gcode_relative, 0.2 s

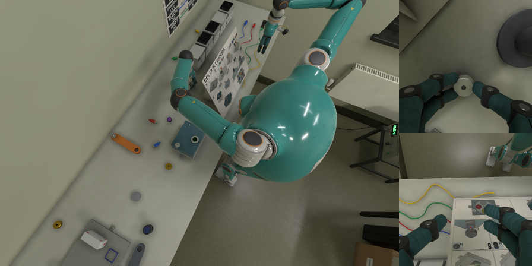R 300 -355 241, -1 0 -100, -25 97 1, 49, tips 0 -34 145, 12 33 147, -12 32 147. L 548 -9 30, 0 0 -100, 53 85 0, 17, tips 0 17 144, 12 -17 146, -12 -17 146. Base. Camera 58 498 969, 23 -31 -92, -77 -64 2

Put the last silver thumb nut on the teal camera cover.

T1 G91 G1 X0.0 Y0.0 Z0.0 A0.0 B0.0 C0.0 S49.7
T2 G91 G1 X-0.1 Y-0.1 Z33.6 A0.0 B0.0 C0.0 S1.8
